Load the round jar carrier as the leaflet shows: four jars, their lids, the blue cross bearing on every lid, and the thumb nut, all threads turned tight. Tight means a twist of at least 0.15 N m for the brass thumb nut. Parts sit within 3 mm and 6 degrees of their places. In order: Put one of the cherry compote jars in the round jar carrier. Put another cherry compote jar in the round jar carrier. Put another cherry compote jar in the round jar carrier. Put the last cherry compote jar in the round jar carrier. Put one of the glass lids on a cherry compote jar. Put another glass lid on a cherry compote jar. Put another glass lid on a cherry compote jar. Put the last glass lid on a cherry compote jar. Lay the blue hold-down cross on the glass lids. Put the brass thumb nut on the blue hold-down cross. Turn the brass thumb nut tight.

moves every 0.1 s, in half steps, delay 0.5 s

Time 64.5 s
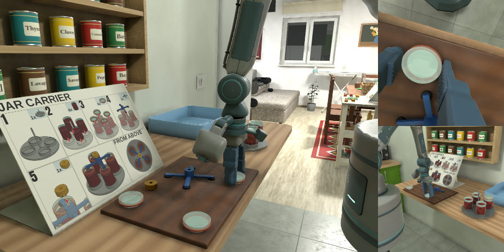C514 R527586428500600500453500412057e555431418

R509448518
R521444548
R532452578
R538460598
R540466601
R539470599
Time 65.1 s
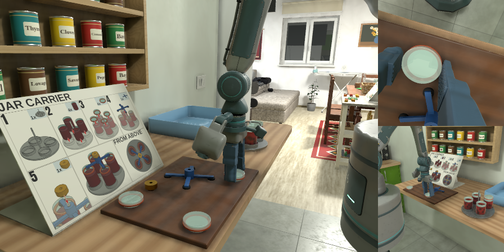C514 R527582429500600500453500412057e556430418

R538468600
R540468599
R540468601
R540470599
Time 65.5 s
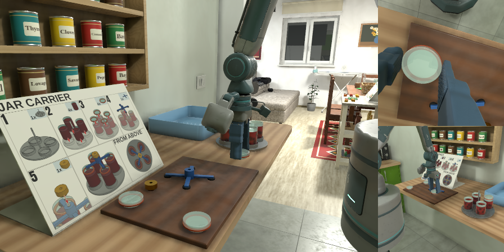C514 R534573446500600499453499412057e567422426

R538468600
R538468600502500499500
R540468599
R539470597
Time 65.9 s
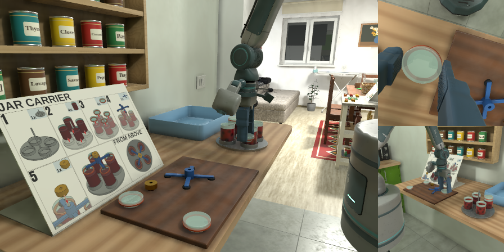C514 R543566471500600499453499412057e580420438

R539470597
R539468597
R539470597
R537486594
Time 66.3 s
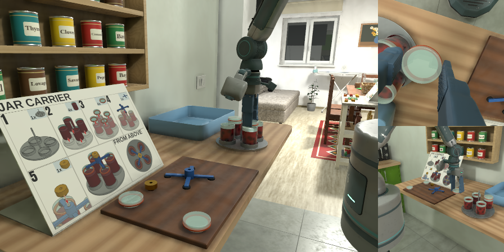C514 R551560490500600499453499412057e586420444

R533504582
R520528550
R508542519
R500530500
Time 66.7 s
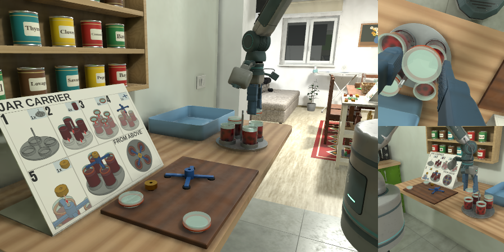C514 R559554512500600499453499412057e592423452

R500508496
hold
hold
hold
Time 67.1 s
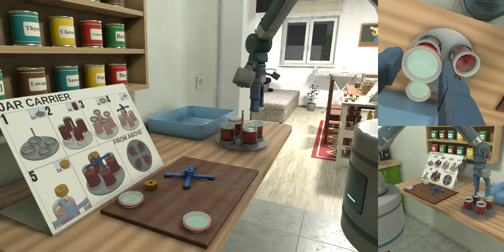C514 R564557527500600499453499412057e595430461

hold
hold
R502496495
hold
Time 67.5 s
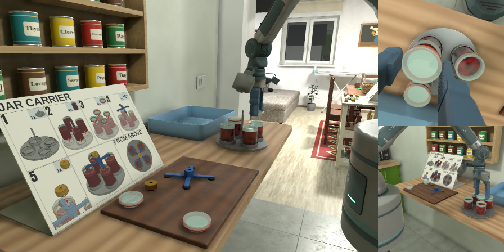C514 R564560527500600500453500412057e594432463

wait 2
R502508499
R502518499
R502524499
R502522499
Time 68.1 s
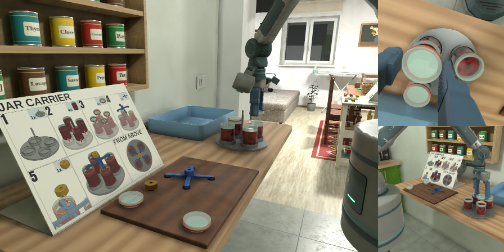C514 R564560527500600500453500412057e594432463

R501520497
R501516497
R502510495
R503506496
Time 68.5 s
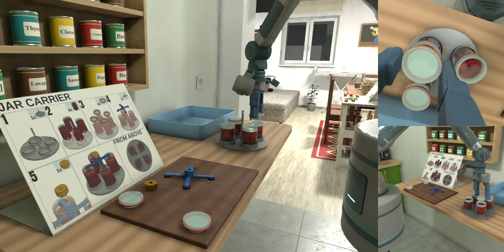C514 R564563527500600500453500412057e594433464

R501502497
hold
R501498497
hold
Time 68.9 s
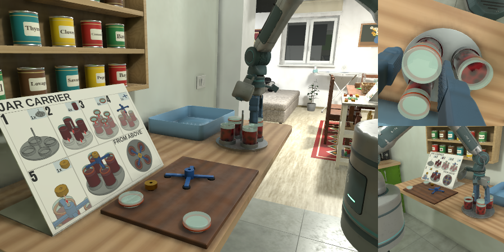C514 R564568527500600500453500412057e593436466

R503498496500500500510
hold
hold
hold
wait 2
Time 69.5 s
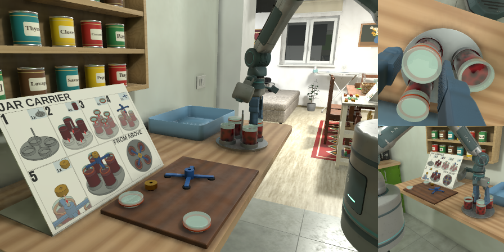C514 R564569527500600500453500412057e593436466

R500492496
R499484494
R497464490
R497448481
R489452449
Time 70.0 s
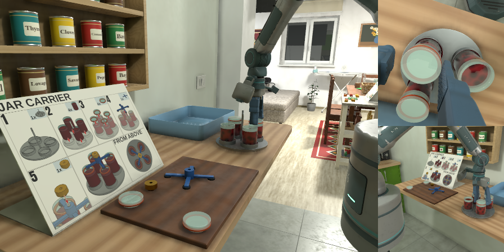C514 R564569527500600500453500412067e593436466

R478468416
R464486403
R454500402498498501500
R444508407498498501500
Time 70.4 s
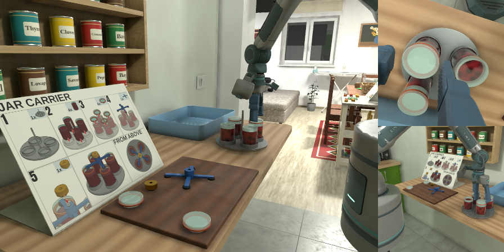C514 R564564526500600500453500412067e593434465

R436508414
R431506416
R430506414
R430506415
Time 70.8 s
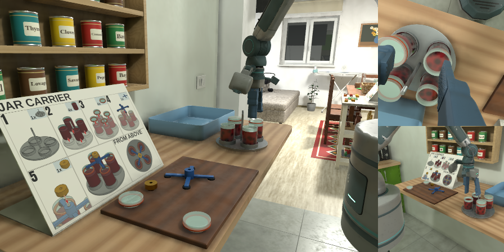C514 R558559509500600501453501412067e592425454

R431508416
R431508416498498501500
R430508417
R430506417
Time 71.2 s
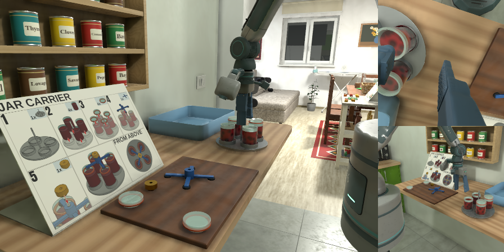C514 R543561491500600500453501412067e584423446

R430506417
R430506417501498502500
R429508415
R431506416
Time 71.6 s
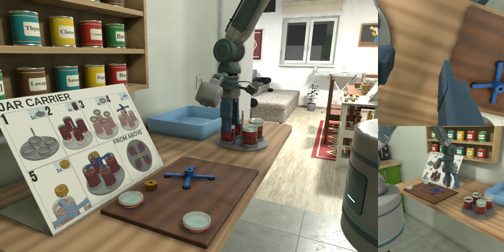C514 R528563473500600500454500411067e574423437

R429506417
R430506419
R430508419498498501500
R432508418
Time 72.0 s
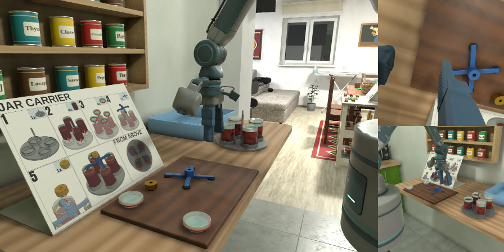C514 R512565455500600501455501411067e565425428

R430508417
R431506418
R431506418
R431506418499498503500
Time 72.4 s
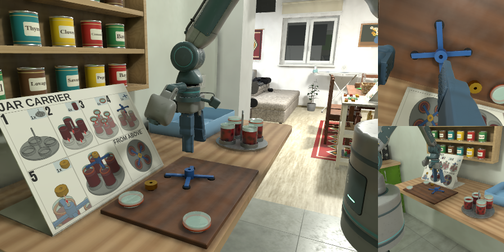C514 R497567437500600501455501411067e556430418

R432508420
R432508420
R435510425
R454518447
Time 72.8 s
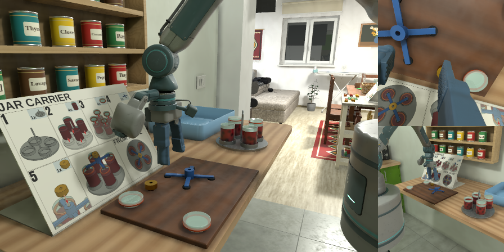C514 R481569419501600500455501411067e548436408

R477526471
R493518490
hold
hold
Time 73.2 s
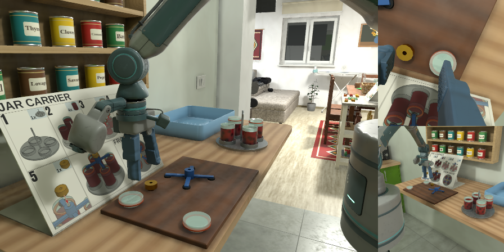C514 R466571401500600500456501410067e540445398

hold
hold
hold
R504496503
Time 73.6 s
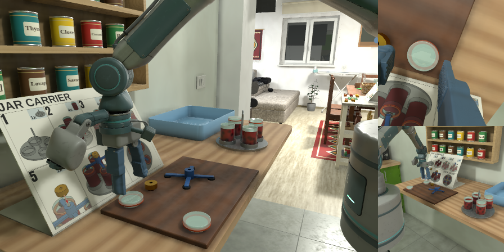C514 R460576395500600500456500410067e536453394

R504496505
hold
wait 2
R504518503
R504538503
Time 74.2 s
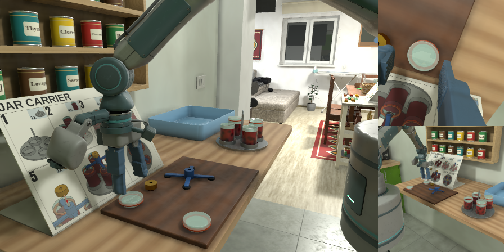C514 R460576396500600500456500410067e536453394

R501546502
R501538502
R504522503
R504506505
R504498505
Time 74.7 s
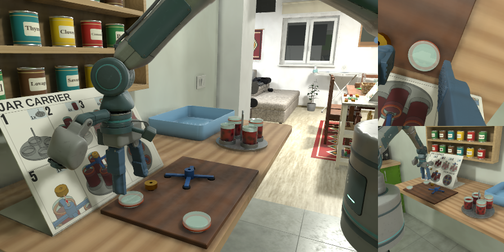C514 R460577396500600500456500410067e536454394

hold
hold
R503496501500500500478
hold
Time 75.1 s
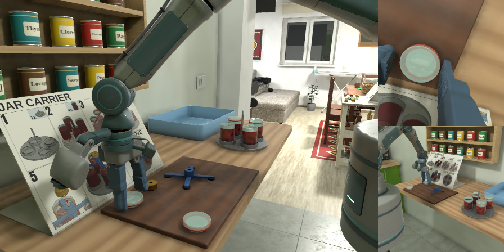C514 R460586396500600500456500410067e533459395

hold
hold
hold
hold
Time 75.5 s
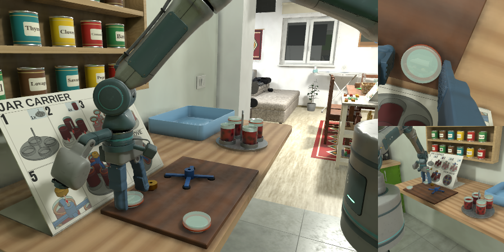C514 R461586397500600500456500410067e533459395

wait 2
R504472505
R511448513
R525436537
R541442562
R551458582
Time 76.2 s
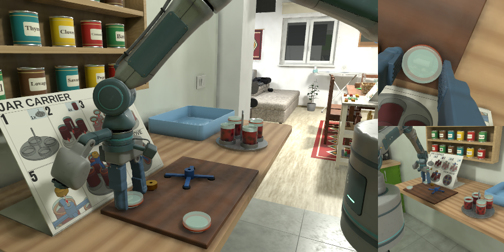C514 R461586397500600500456500410057e533459395

R557474590
R558484592
R557484590
R558484592
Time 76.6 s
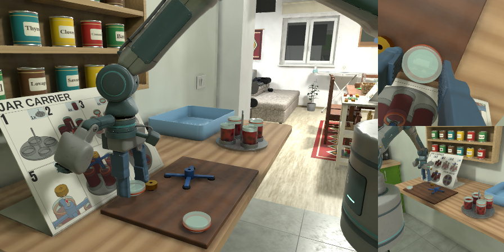C514 R463578400499600500456500410057e537452397

R558482592
R558484592
R557484590
R557484590
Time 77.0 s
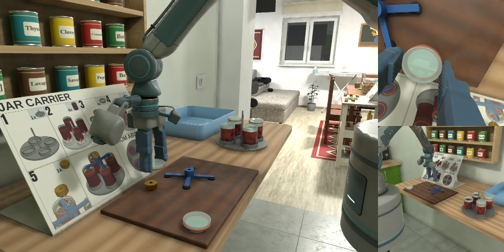C514 R475571421499600500456499410057e545440410

R557482590
R557484590
R557484590
R557484590
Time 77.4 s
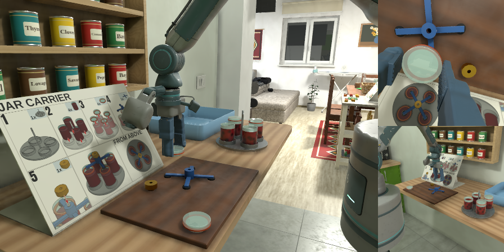C514 R488568441499600500456499410057e552435421

R557484590
R557484590
R557484590
R556484588
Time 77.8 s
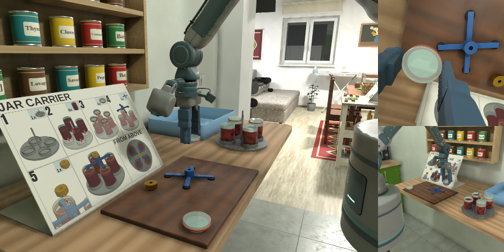C514 R498566459499600500456499410057e558433428

R556484588
R556484588
R556482588
R555482587
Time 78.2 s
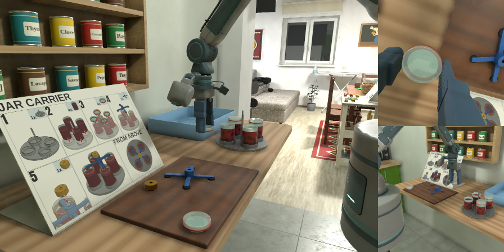C514 R510563479499600500456499410057e565431439

R554486583
R540500560
R524512535
R510512511
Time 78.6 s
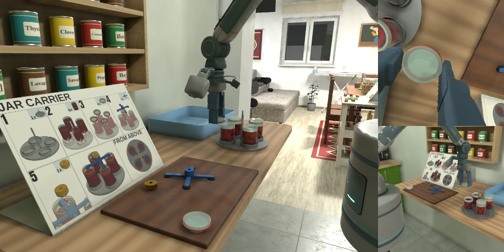C514 R522560499499600500456500410057e573432448

hold
R501496497500500500500
hold
hold
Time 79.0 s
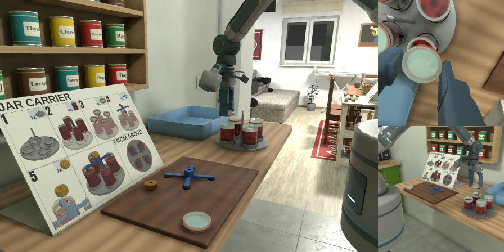C514 R533558516499600500456499410057e579435456

hold
hold
R501496493
R500496491
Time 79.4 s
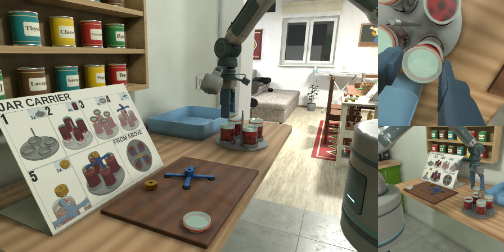C514 R534560518500600500456500410057e579436458

hold
hold
R501498497
R501508497
R501518497
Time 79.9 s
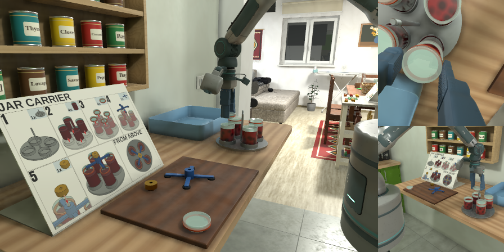C514 R534560518500600500456500410057e579436458

R502522499
R504522498
R503520496
R500516496
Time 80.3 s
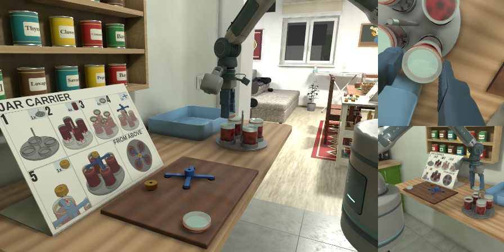C514 R534560517500600500456500410057e579436458

R500512496
R501508497
hold
hold
